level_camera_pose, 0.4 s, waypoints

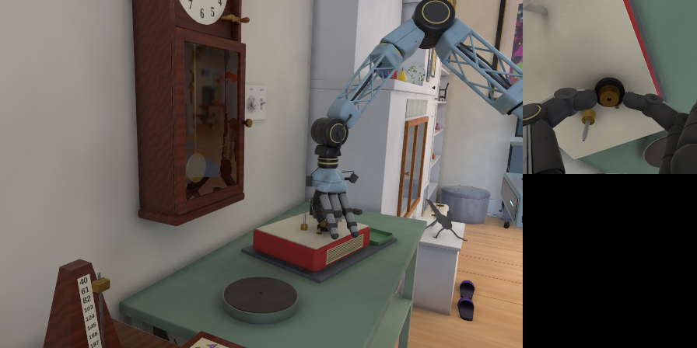R 199 371 1138, 1 100 -1, 28 -1 -96, 32, tips 0 -29 158, 30 124 157, 0 27 160, -30 124 157. Camera 1220, 0 19 98, 100 -2 0
R550593535501600499528499404032t500500500i500500500m500500500r500500500

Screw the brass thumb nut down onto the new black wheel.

R550593535501600499576499435012t500512500i500501499m500488500r500499500
